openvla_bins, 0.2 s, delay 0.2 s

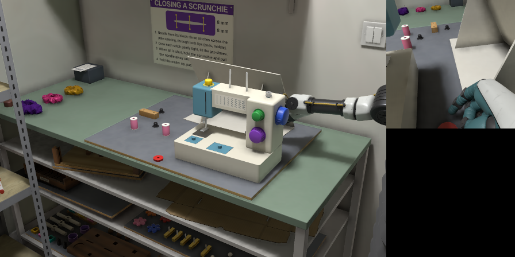R 220 38 1636, -55 83 5, -47 -36 81, 31, tips 15 15 124, 15 78 125, 6 44 74, -10 40 66, -21 39 59. Base. Camera 1570, -2 -91 -42

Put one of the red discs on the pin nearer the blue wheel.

128 131 128 128 128 128 81 128 128 128 128 128 128 128 128 128 128 128 128 128 128 128 128 128 128
